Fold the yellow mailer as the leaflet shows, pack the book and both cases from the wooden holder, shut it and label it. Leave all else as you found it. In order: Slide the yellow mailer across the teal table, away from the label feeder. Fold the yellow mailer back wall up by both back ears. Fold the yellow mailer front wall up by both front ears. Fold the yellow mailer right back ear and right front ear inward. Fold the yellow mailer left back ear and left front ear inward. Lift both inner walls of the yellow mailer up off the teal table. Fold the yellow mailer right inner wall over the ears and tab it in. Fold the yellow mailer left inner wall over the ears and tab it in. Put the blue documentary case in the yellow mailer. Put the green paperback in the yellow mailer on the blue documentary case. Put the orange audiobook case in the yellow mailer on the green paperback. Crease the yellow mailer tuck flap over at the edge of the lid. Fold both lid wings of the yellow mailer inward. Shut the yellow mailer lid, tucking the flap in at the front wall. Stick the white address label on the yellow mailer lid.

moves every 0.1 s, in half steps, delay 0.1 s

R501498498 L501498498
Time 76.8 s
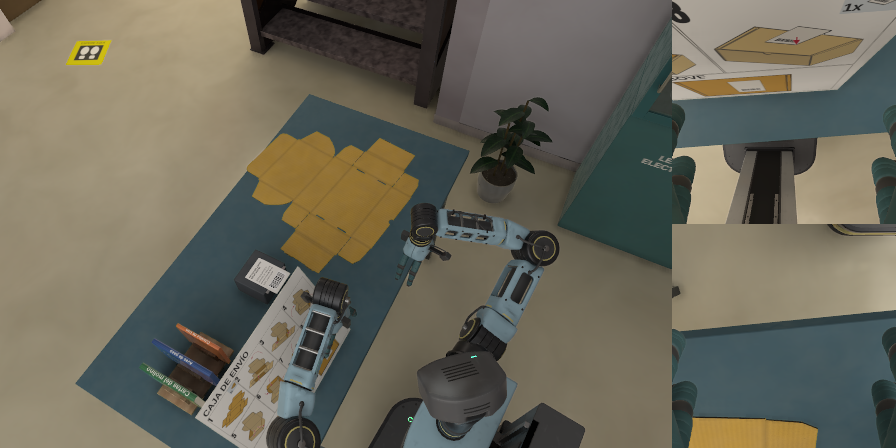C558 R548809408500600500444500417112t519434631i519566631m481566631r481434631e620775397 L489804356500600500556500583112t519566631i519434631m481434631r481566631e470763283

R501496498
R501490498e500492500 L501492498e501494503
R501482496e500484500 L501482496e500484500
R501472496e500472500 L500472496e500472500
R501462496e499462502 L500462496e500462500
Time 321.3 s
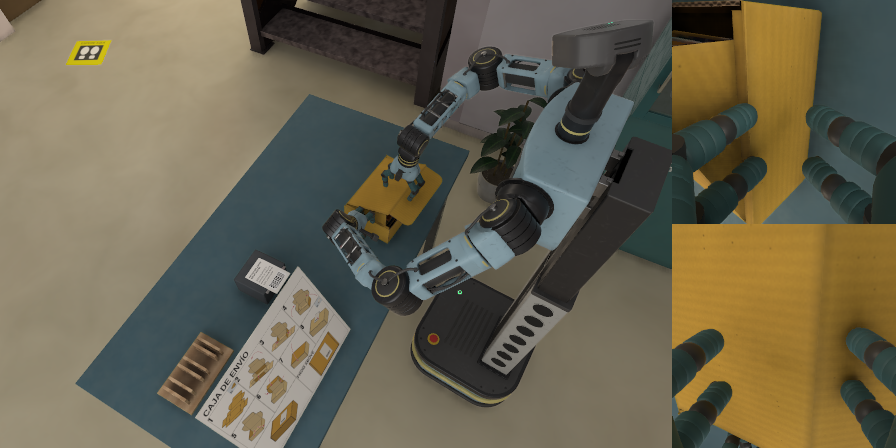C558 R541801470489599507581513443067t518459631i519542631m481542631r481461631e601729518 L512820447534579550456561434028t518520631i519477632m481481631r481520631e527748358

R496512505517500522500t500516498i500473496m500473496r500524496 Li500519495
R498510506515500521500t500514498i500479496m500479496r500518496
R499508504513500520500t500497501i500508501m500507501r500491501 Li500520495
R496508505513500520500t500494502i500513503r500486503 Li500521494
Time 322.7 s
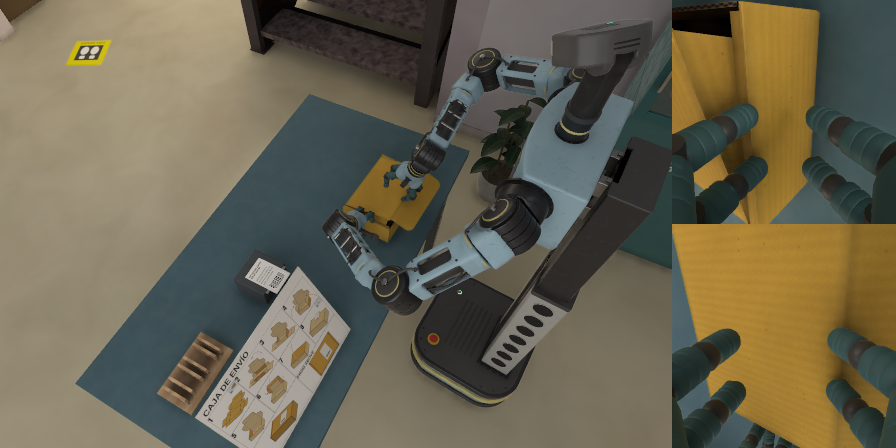C558 R540804472470593522576537447050t518467631i519533631m481535632r481467631e601730518 L512820448534579550456561434027t518520631i519477632m481482631r481520631e527748358

R493500508500492500500m500499500 Li500526491
R492500510502492501500m500498500 Lm500493501
Rm500496500 Li500527491m500493502
R497502507m500494500
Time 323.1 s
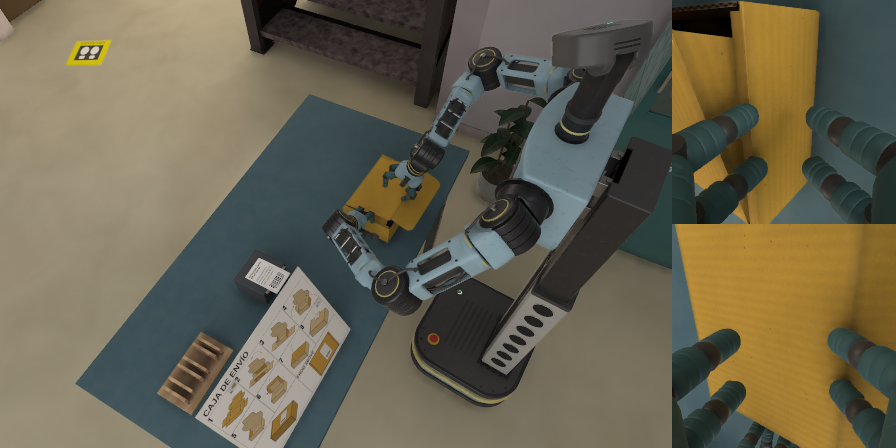C558 R539803472469593520578537450050t518467631i519533631m481539632r481467631e601730519 L512820447534579550456561434027t518520631i519477632m481482630r481520631e527748358

Rm500493499 Li500528490m500492502
Rm500492499
Rm500491499 Lm500491502
Rm500490499 Li500529489
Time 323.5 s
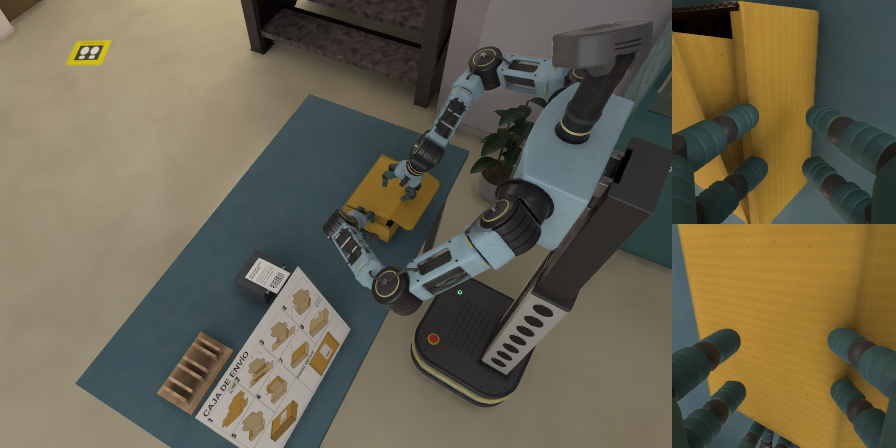C558 R539803473469593520578537450050t518467631i519533631m481538631r481467631e601730519 L512820448534579550457561434027t518520631i519477632m481482630r481520631e527748358

R501498503t500487500i500512500m500504500r500487500
R507494499t500485500i500515500m500509500r500485500 Lm500490502
R514488493i500514500m500511501 Li500530489m500490503
R521486480i500511499m500509500 Lm500489502
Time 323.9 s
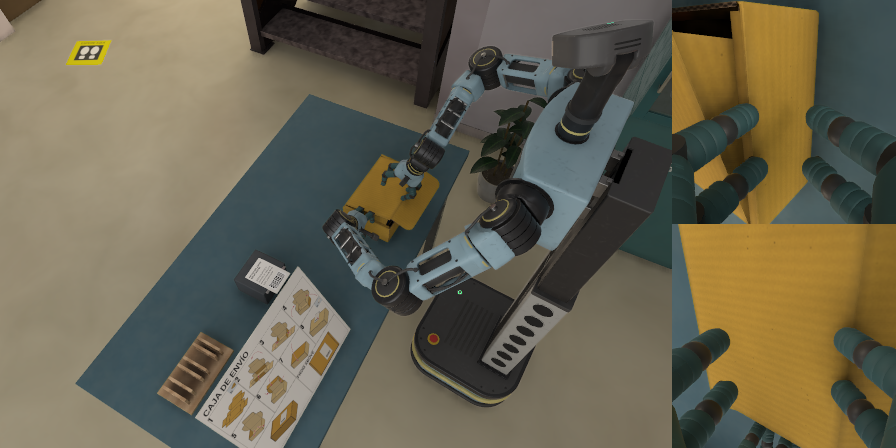C558 R539803473469593521578537450071t518455631i519542631m481542631r481456631e601729519 L512820448534579550457561433027t518520631i519477632m481482630r481520631e527748357

R523488468498498499500 Li500531488m500489503
R523496453i500501500 Lm500488503
R524504441497498497500m500502500
R522510434 Li500532487m500487503
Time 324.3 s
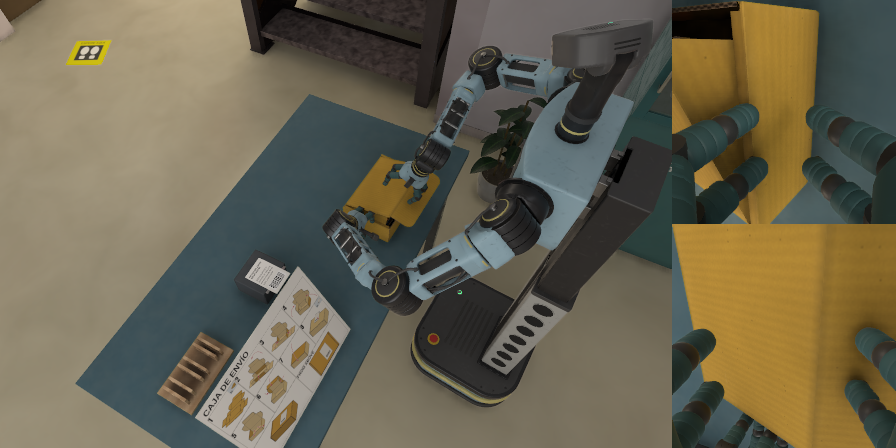C558 R543801467469593520579537451081t518452631i519549631m481548631r481452631e600730517 L512820448534579550457561433026t518520631i519478632m481482630r481520631e527748357

R521512433497500497500i500499500
R522514435497500497500 Lm500486503
R517520447497500497500 Li500533486
R513526462 Lm500486503
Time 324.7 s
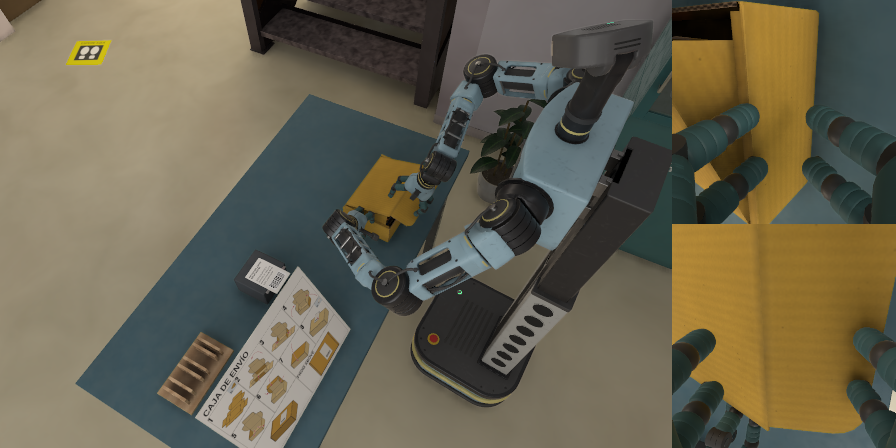C558 R546803457470594519579535450080t518452631i519548631m481549631r481452631e596734511 L512820447534579550457561433026t518520631i519478632m481482631r481520631e527748357

R509530478497500497500 Lm500485503
R506530491m500499500
R503524497 Li500534485
R502516501499498497500
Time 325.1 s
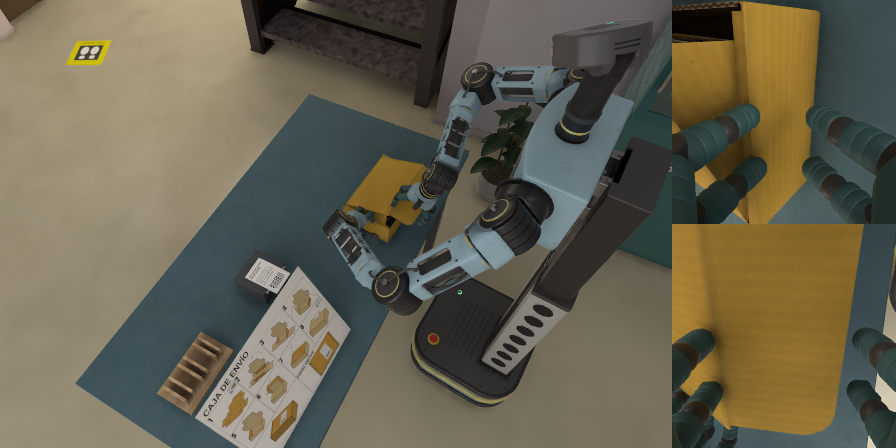C558 R548808453472594518580533450080t519452631i519548631m481549631r481452631e596736509 L512820448534579550457561433026t518520631i519478632m481481631r481520631e527748358

Li500534485m500485503
hold
R499502502500500500500 Lm500484502
Li500535484
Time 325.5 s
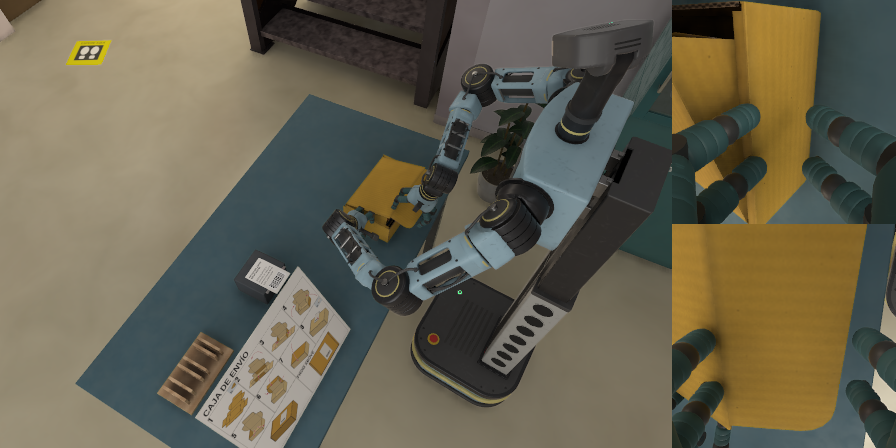C558 R548809453472594517580533450080t519452631i519548631m481548631r481453631e596736509 L512819448534579550457561433025t518520631i519479631m481480631r481520631e527748358

hold
Lm500483503
R500500500499500497500 L503512497m500487502
R498498499498502495500r500499501 L503508499
R497498501496502494500 L502498501i500523490
R500496500495504491500 L505482504i500485507m500496501
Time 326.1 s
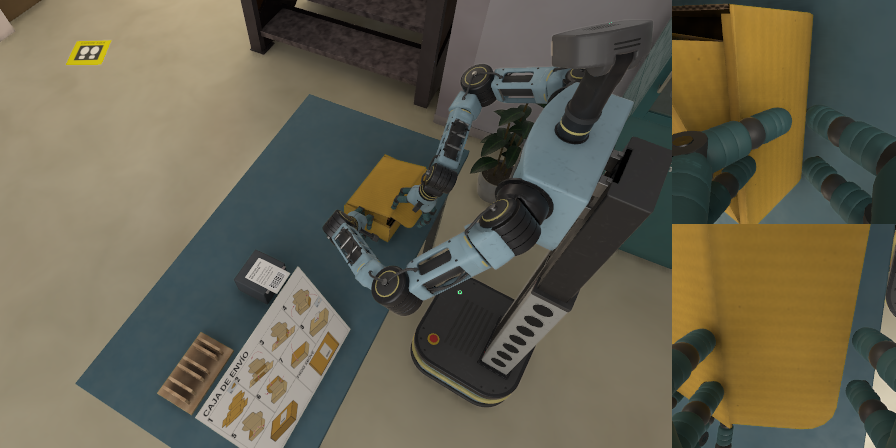C558 R547809453474595517580531450080t519452631i519548631m481548631r481452631e596737509 L512821447534580549456560433000t518520631i519507620m481470633r481520631e527748358

R504496500493502491500 L506478507i500474511m500500501
R503496499493502491500 L507486509i500475510m500508499
R500496500495502491500 L506496511m500511498
R499496502494504493500r500501499 L504506510m500510498
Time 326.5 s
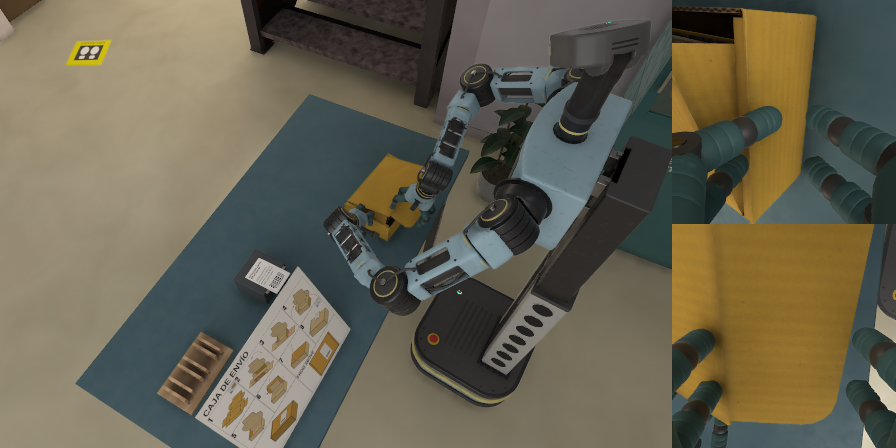C558 R547808452478597514581526447080t519452631i519548631m481548631r481451632e596736509 L512818448533581549455559433019t518520631i519485630m481472633r481520631e527747358

R499498502496502494500 L503512508
R499498502 L503516503
R499500502 L504516501
L504516500
